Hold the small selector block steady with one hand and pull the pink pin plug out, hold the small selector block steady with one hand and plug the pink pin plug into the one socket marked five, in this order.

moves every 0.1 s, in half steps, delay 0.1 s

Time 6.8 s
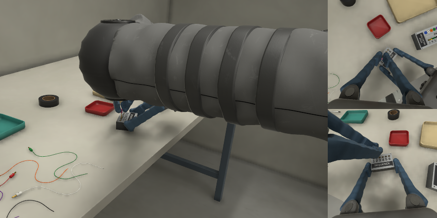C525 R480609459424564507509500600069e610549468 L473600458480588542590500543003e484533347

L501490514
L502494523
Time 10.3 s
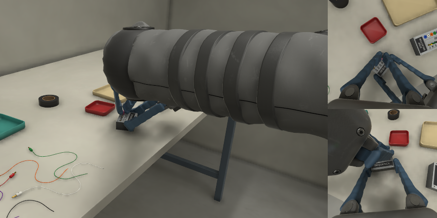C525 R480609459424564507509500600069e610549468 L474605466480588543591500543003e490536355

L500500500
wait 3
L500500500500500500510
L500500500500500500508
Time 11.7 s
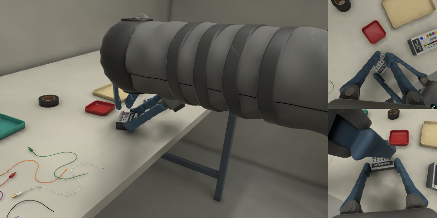C525 R480610459424564507509500600088e610549468 L474599466480588543590500543021e489533355

R508486499 L506414487498500499531
R524470499 L510418479
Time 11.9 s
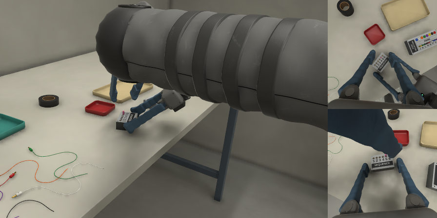C525 R480609459424564507509500600090e610549468 L474592465480588543590500543050e488529354

R541452498 L515424473498500499509
R558430496 L517436467
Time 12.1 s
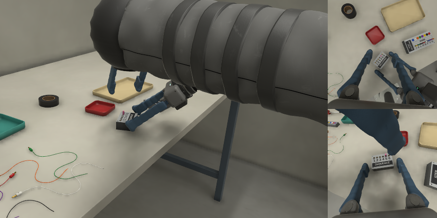C525 R482607459424564507509500600090e611548469 L475585463480588543590500543068e487525352

R565420494 L516454469
R563418493 L512474476
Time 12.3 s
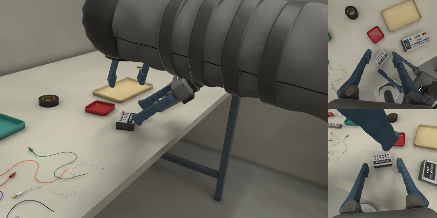C525 R487601459423564507509500600090e616545471 L476580460480588543590500543070e485521350

R553430493 L506486487
R538448495
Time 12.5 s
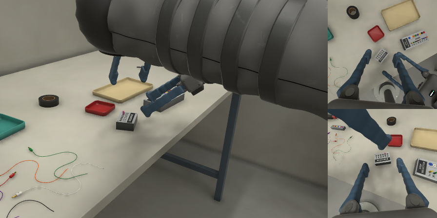C525 R492594458423564507509500600090e621541474 L477578458480588542590500543070e483519348

R523468498 L501498498
R511484499
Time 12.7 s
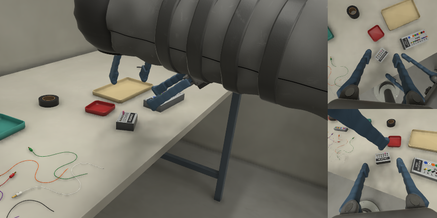C525 R495590458423564507509500600090e625538475 L478577458480588542590500543070e483518347

hold
hold
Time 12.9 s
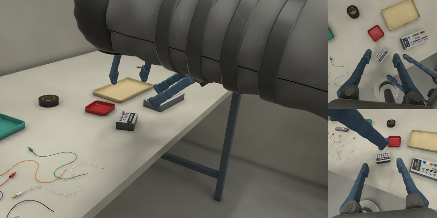C525 R496589458424564507509500600090e626537476 L478577458480588542590500543070e483518347

hold
hold
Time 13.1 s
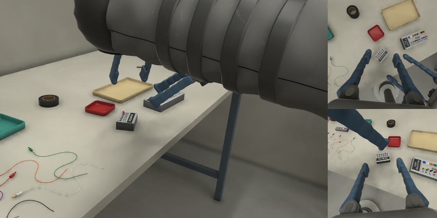C525 R496589458424564507509500600090e626537476 L478577458480588542590500543070e483518347

hold
hold
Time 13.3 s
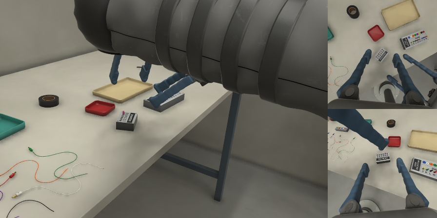C525 R496589458424564507509500600090e626537476 L478577458480588542590500543070e483518347

hold
hold
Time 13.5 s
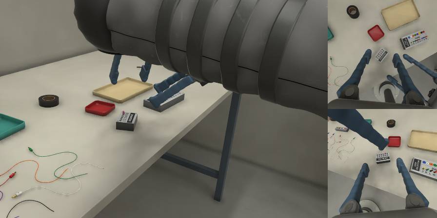C525 R496589458424564507509500600090e626537476 L478577458480588542590500543070e483518347

hold
hold
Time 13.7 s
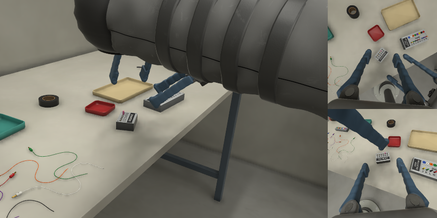C525 R496589458424564507509500600090e626537476 L478577458480588542590500543070e483518347

done
